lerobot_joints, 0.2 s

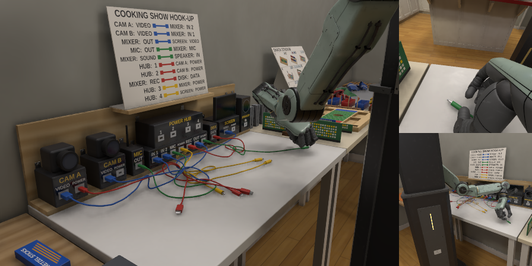R joints 102 36 57 -40 -110 152, -201 -529 24, -42 -18 -89, -30 95 -5, 9, tips 23 36 129, 23 77 130, 8 53 89, -14 49 80. Torso joints 655. Base. Camera 624 500 426, -33 -90 -27, -94 35 -1
{"j1.pos": 102.3, "j2.pos": 36.3, "j3.pos": 56.7, "j4.pos": -39.6, "j5.pos": -110.4, "j6.pos": 151.6, "grip.pos": 8, "thumb_x.pos": 22.5, "thumb_y.pos": 36.3, "thumb_z.pos": 129.0, "index_x.pos": 23.4, "index_y.pos": 76.8, "index_z.pos": 130.4, "middle_x.pos": 8.2, "middle_y.pos": 52.6, "middle_z.pos": 89.4, "ring_x.pos": -13.6, "ring_y.pos": 48.6, "ring_z.pos": 79.6, "t1.pos": 654.8, "forward.pos": 0.0, "left.pos": 0.0, "turn_left.pos": 0.0}

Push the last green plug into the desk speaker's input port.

{"j1.pos": 102.8, "j2.pos": 38.9, "j3.pos": 50.7, "j4.pos": -38.4, "j5.pos": -109.3, "j6.pos": 155.2, "grip.pos": 8, "thumb_x.pos": 22.6, "thumb_y.pos": 36.3, "thumb_z.pos": 129.0, "index_x.pos": 23.4, "index_y.pos": 75.8, "index_z.pos": 130.4, "middle_x.pos": 8.2, "middle_y.pos": 52.6, "middle_z.pos": 89.6, "ring_x.pos": -13.6, "ring_y.pos": 48.8, "ring_z.pos": 79.8, "t1.pos": 654.8, "forward.pos": 0.0, "left.pos": 0.0, "turn_left.pos": 0.0}
